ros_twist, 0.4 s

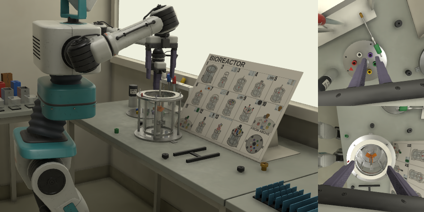R 451 47 264, 0 0 -100, 100 3 0, 98. L 567 351 112, -1 0 -100, -11 -99 0, 27. Base. Camera -319 -1715 607, 39 89 -24, 92 -39 4

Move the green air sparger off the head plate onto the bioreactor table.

right_twist: {linear: {x: 0.001, y: 0.001, z: 0.002}, angular: {x: 0.00, y: 0.00, z: 0.00}}
right_gripper: {position: 0.098}
left_twist: {linear: {x: 0.101, y: -0.057, z: -0.112}, angular: {x: -0.01, y: 0.00, z: 0.71}}
left_gripper: {position: 0.027}
cmd_vel: {linear: {x: 0.000, y: 0.000}, angular: {z: 0.000}}
